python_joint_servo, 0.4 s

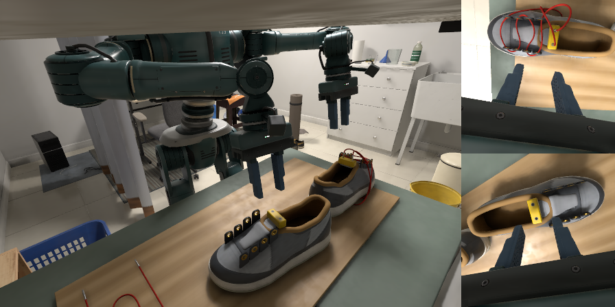R joints 86 27 -91 90 -107 81 -109, 539 -98 176, 25 -1 -97, -11 -99 -1, 40. L joints 90 59 -91 116 -100 83 -121, 449 243 209, 20 0 -98, 1 -100 0, 41. Torso joints 493. Base. Camera 832 -354 447, -77 46 -45, 53 85 -6
right.servo_j([1.496, 0.474, -1.593, 1.570, -1.868, 1.415, -1.909])
right.gripper.move(0.040)
left.servo_j([1.570, 1.028, -1.588, 2.025, -1.749, 1.445, -2.119])
left.gripper.move(0.041)
torso.move(0.493)
base.move(0.000, 0.000, 0.000)

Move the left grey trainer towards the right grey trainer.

right.servo_j([1.493, 0.467, -1.594, 1.564, -1.874, 1.409, -1.905])
left.servo_j([1.573, 1.039, -1.593, 2.034, -1.745, 1.442, -2.130])
torso.move(0.494)
